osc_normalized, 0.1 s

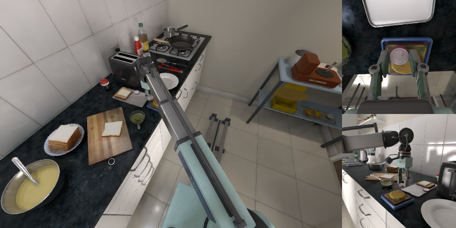R 536 582 77, 0 0 -100, 100 -2 0, 37. Base. Camera 24 201 669, 57 25 -78, 41 -91 0

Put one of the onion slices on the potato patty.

[0.017, -0.092, 0.000, 0.004, 0.001, -0.009, 0.22, 0.000, 0.000, 0.000]
